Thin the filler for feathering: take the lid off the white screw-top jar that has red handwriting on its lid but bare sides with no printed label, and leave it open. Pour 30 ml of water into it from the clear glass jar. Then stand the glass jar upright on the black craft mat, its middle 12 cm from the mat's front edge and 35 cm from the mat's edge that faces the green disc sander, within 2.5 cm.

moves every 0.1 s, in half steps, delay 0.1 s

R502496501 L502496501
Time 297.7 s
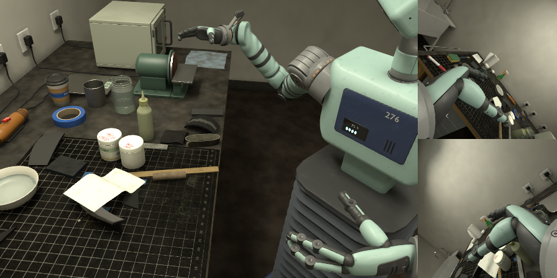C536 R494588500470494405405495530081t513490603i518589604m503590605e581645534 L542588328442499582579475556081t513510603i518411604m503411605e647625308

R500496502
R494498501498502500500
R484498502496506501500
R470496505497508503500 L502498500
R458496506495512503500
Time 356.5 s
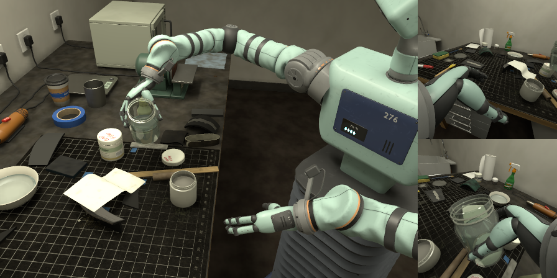C536 R461627443524585452405509469078t512493604i517586605m503580606e522596527 L526637372459563566585500553081t513510603i518411604m504411605e618589308

R565522470528476504500
R557526472528478506500
R550530476529480508500e475496473
R540532478529484508500
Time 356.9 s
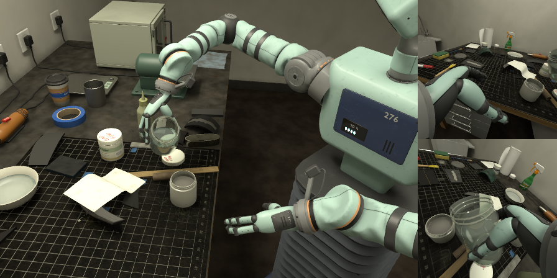C536 R475635437527593477412515455078t513493604i517586605m503580606e520587523 L526637372459563566585500553081t513510603i518411604m504411605e618589308

R530532479529490508500
R518518481527494508500
R513502485523496509500
R510494489521498509500
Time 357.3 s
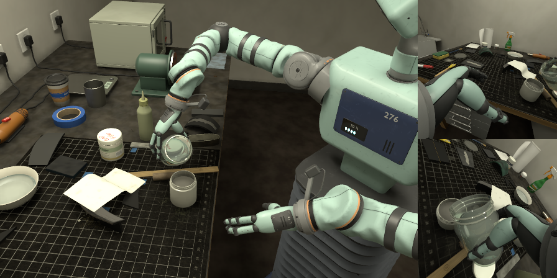C536 R481642434523597500415520452078t513493604i517586605m503580606e513593517 L526637372459563566585500553081t513510603i518411604m504411605e618589308

R506492492520500508500
R504492493516500506500 L504496501
R505494495514500505500
R505492497511500504500
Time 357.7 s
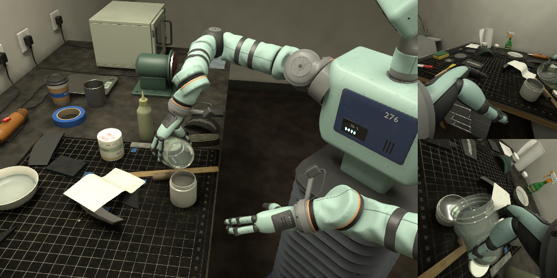C536 R481643432517597514414522454077t514493604i517586605m503580606e508595511 L526637372459563566585500553081t513510603i518411604m504411605e618589308

R505492497509500504500
hold
Rt500527503i499489503
R504494499
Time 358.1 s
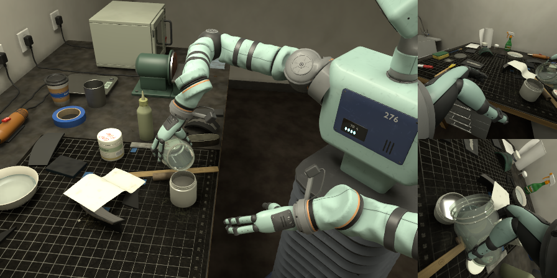C536 R482642432515597521413523456077t514493604i517586605m503580606e506595508 L526637372459563566585500553081t513510603i518411604m504411605e618589308

hold
hold
hold
Rt498525502i501488503m501487500
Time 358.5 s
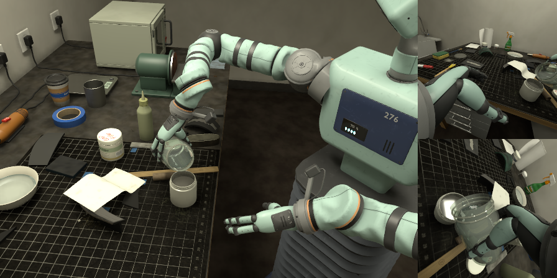C536 R482642432515597521413523456077t514495605i516587605m503581606e506595507 L526637372459563566585500553081t513510603i518411604m504411605e618589308

hold
hold
hold
hold
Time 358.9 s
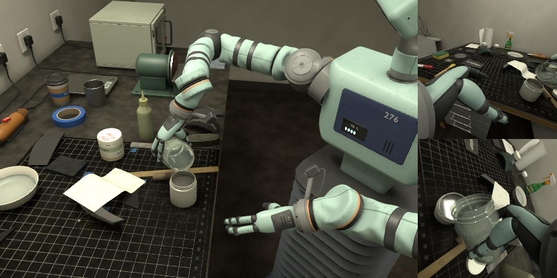C536 R482642432515597521413523456077t513495605i517587605m504581606e506595507 L526637372459562566585500553081t513510603i518411604m504411605e618589308

hold
hold
hold
hold
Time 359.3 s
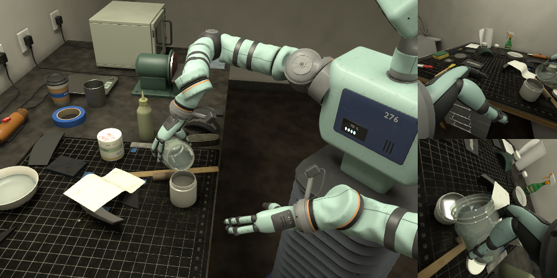C536 R482643432515597521413523456077t513495605i517587605m504581606e506595507 L526637372459563566585500553081t513510603i518411604m504411605e618589308

hold
hold
Rt501524502m499487499
hold
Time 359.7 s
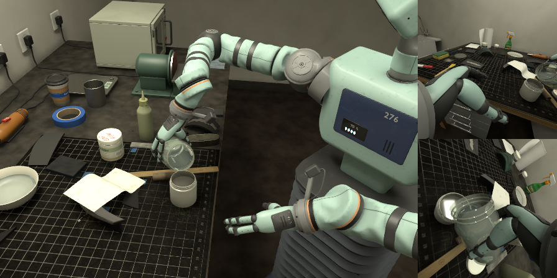C536 R482643432515597521413523456077t513495605i517587605m504581606e506595507 L526637372459562566585500553081t513510603i518411604m504411605e618589308

hold
hold
hold
hold
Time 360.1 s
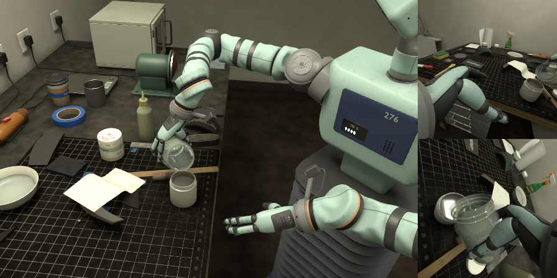C536 R482642432515597521413523456077t513494605i517587605m504581606e506595507 L526637372459562566585500553081t513510603i518411604m504411605e618589308

hold
hold
hold
hold
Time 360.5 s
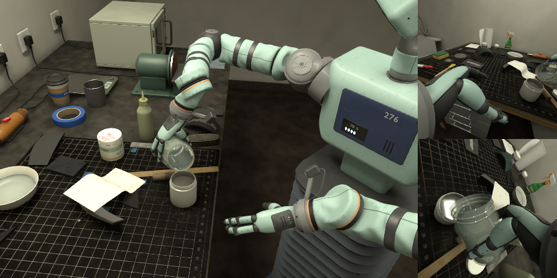C536 R482643432515597521413523456077t513494605i517587605m504581606e506595507 L526637372459562566585500553081t513510603i518411604m504411605e618589308

hold
hold
hold
hold
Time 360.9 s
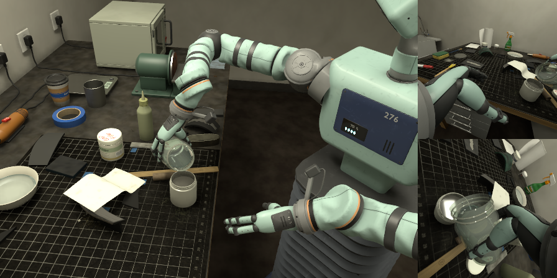C536 R482643432515597521413523456077t513494605i517587605m504581606e506595507 L526637372459562566585500553081t513510603i518411604m504411605e618589308

hold
hold
hold
hold
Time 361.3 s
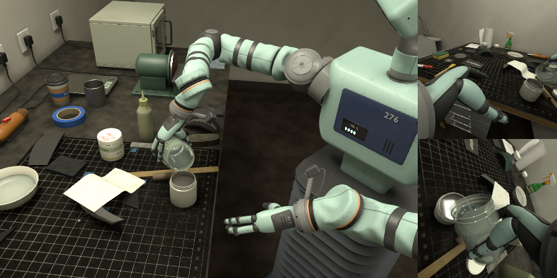C536 R482643432515597521413523456077t513494605i517587605m504581606e506595507 L526637372459562566585500553081t513510603i518411604m504411605e618589308

hold
hold
hold
hold
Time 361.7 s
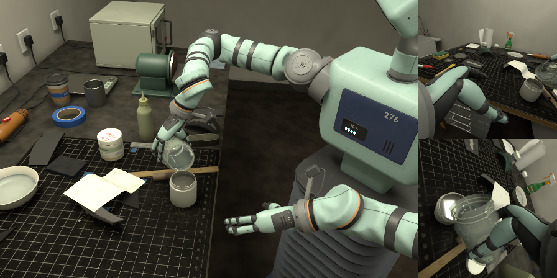C536 R482643432515597521413523456077t513494605i517587605m504581606e506595507 L526637372459562566585500553081t513510603i518411604m504411605e618589308

hold
hold
hold
hold
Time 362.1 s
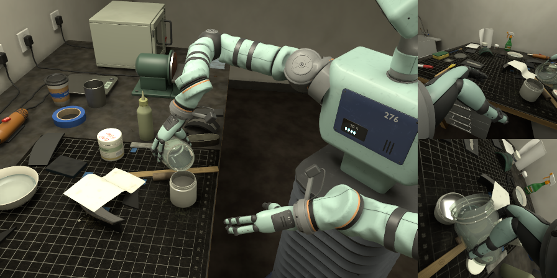C536 R482643432515597521413523456077t513494605i517587605m504581606e506595507 L526637372459562566585500553081t513510603i518411604m504411605e618589308

hold
hold
hold
hold
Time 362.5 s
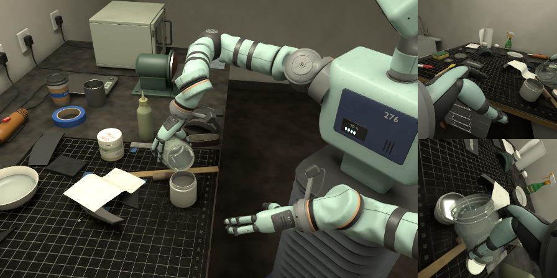C536 R482643432515597521413523456077t513494605i517587605m504581606e506595507 L526637372459562566585500553081t513510603i518411604m504411605e618589308

hold
hold
hold
hold
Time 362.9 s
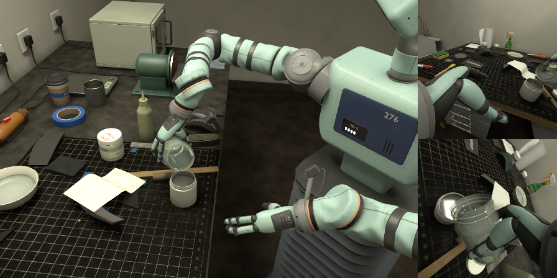C536 R482643432515597521413523456077t513494605i517587605m504581606e506595507 L526637372459563566585500553081t513510603i518411604m504411605e618589308

hold
hold
hold
hold
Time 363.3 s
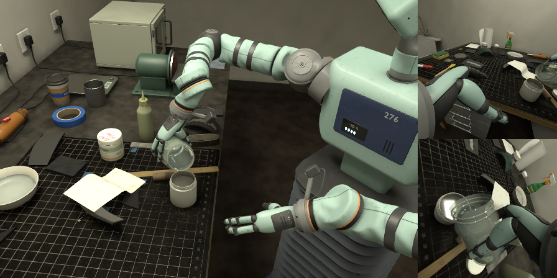C536 R482643432515597521413523456077t513494605i517587605m504581606e506595507 L526637372459563566585500553081t513510603i518411604m504411605e618589308

hold
hold
hold
hold
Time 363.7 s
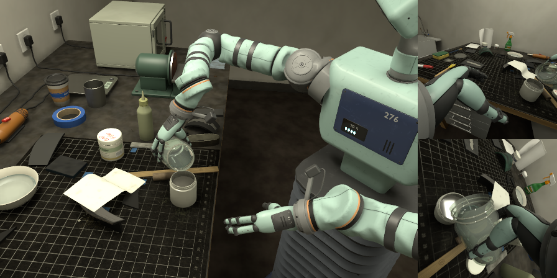C536 R482643432515597521413523456077t513494605i517587605m504581606e506595507 L526637372459563566585500553081t513510603i518411604m504411605e618589308

Rt499524502
hold
hold
hold
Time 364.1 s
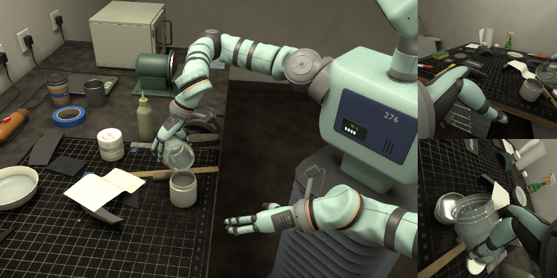C536 R482643432515597521413523456077t513494605i517587605m504581606e506595507 L526637372459563566585500553081t513510603i518411604m504411605e618589308

hold
hold
hold
hold
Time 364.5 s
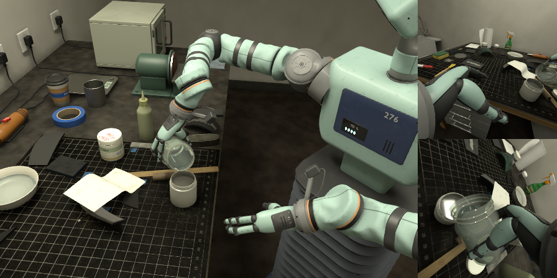C536 R482643432515597521413523456077t512494605i517587605m504581606e506595507 L526637372459562566585500553081t513510603i518411604m504411605e618589308

hold
hold
hold
hold
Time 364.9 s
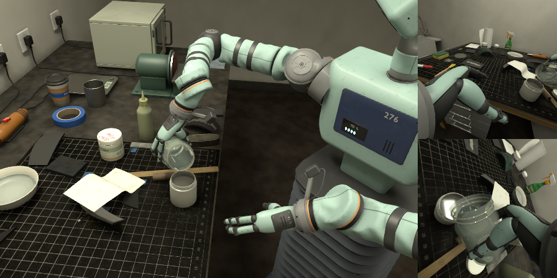C536 R482642432515597521413523456077t512494605i517587605m504581606e506595507 L526637372459562566585500553081t513510603i518411604m504411605e618589308

R504492499502500501500
R504490499506500501500
R502490500509500502500
R501490498507500504500
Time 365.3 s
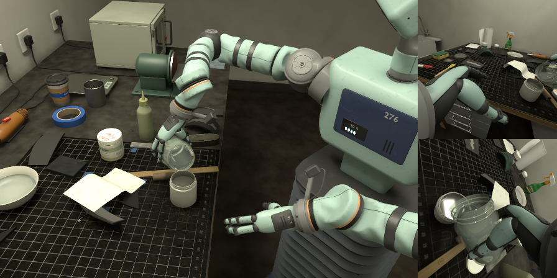C536 R482642432515596523413523456077t512494605i517587605m504581606e506595507 L526637372459563566585500553081t513510603i518411604m504411605e618589308

R503490497507500503500e492490485
R504490499507500503500e493488487
R504490499509500502500t501524502i500489502e492490485
R503492497509500502500e492492483
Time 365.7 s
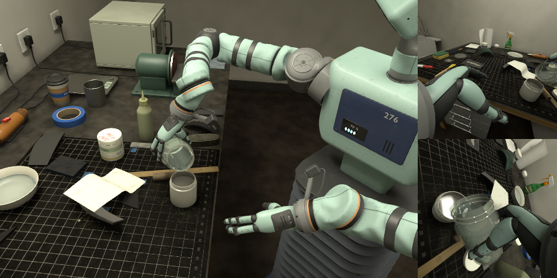C536 R481641432512595528413524457077t512494605i517587605m504581606e504593504 L526637372459563566585500553081t513510603i518411604m504411605e618589308

Re496492491
R506496501
hold
hold
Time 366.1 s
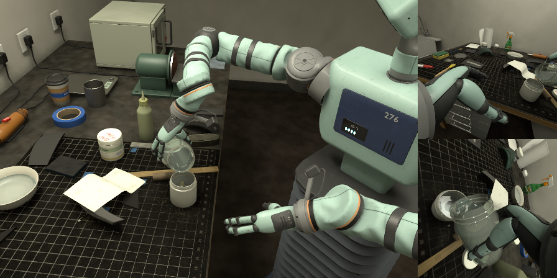C536 R482641431512594531413525458077t513493604i517586605m504580606e504592502 L526637372459562566585500553081t513510603i518411604m504411605e618589308

hold
hold
hold
hold
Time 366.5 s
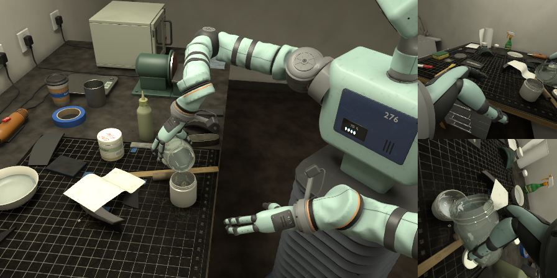C536 R482641431512594531413525458077t513493604i517586605m504580606e504592502 L526637372459563566585500553081t513510603i518411604m504411605e618589308

hold
hold
hold
hold
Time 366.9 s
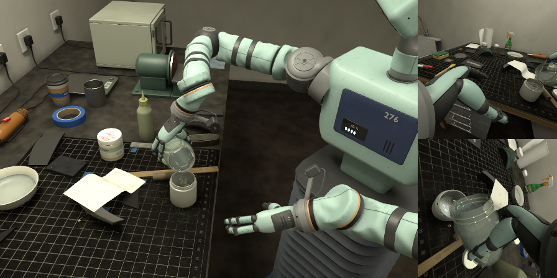C536 R482641431512594531413525458077t513493604i517586605m504580606e504592502 L526637372459562566585500553081t513510603i518411604m504411605e618589308

hold
hold
hold
hold
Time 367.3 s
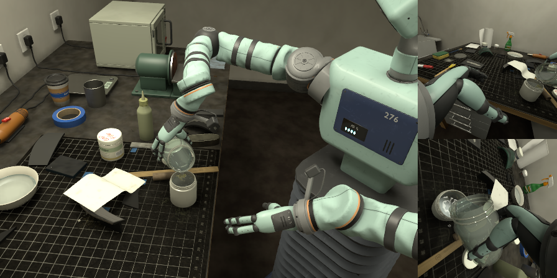C536 R482641431512594531413525458077t513493604i517586605m504580606e504592502 L526637372459562566585500553081t513510603i518411604m504411605e618589308

hold
hold
hold
hold
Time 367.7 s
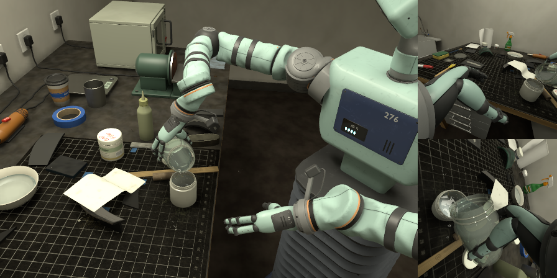C536 R482641431512594531413525458077t513493604i517586605m504580606e504592502 L526637372459563566585500553081t513510603i518411604m504411605e618589308

hold
hold
hold
hold
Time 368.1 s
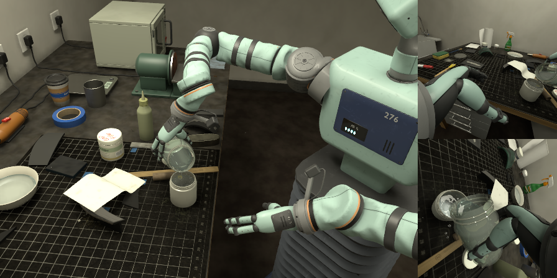C536 R482641431512594531413525458077t513493604i517586605m504580606e504592502 L526637372459562566585500553081t513510603i518411604m504411605e618589308

hold
hold
hold
hold
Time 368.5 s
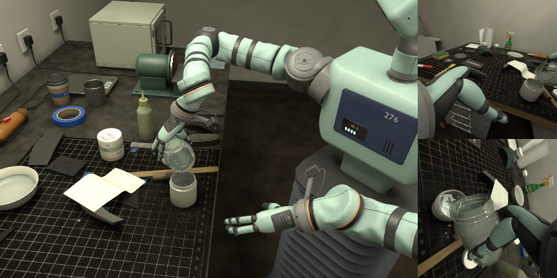C536 R482641431512594531413525458077t513493604i517586605m504580606e504592502 L526637372459563566585500553081t513510603i518411604m504411605e618589308

hold
hold
hold
hold
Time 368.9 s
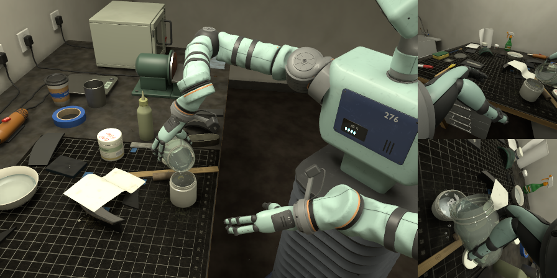C536 R482641431512594531413525458077t513493604i517586605m504580606e504592502 L526637372459562566585500553081t513510603i518411604m504411605e618589308

hold
hold
hold
hold
